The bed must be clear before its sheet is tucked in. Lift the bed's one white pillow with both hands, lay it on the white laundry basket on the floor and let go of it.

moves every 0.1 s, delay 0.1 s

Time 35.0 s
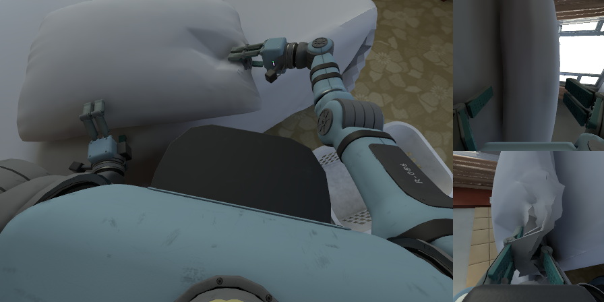C569 R514621377415539536537592488019e558583298 L418623318465522591492403521120e412597213 E511569

R536496520502510494500 L468503474499485502500
R527497516502508495500 L476502480499489502500
R517498511501506497500 L486501488499493502500
R510499507501504498500 L493501494499495501500
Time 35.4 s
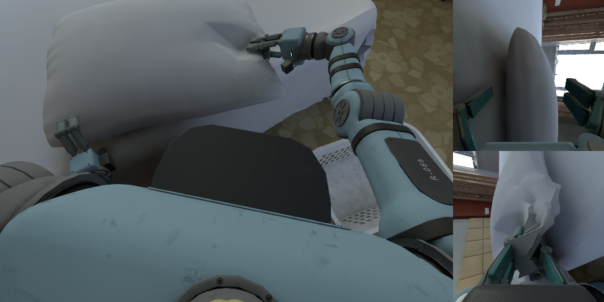C569 R525619383422543544542590486018e562580299 L407624310451523584491403521120e408592211 E511569

hold
hold
R502501502 L500500499
hold
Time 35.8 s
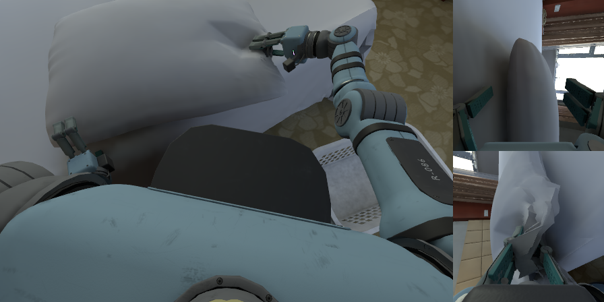C569 R525619383422544545542590487018e562580299 L407624309450523583490403521120e409592211 E511569

hold
L497500505501502502500
L494500511501505503500
L489499520501508505500
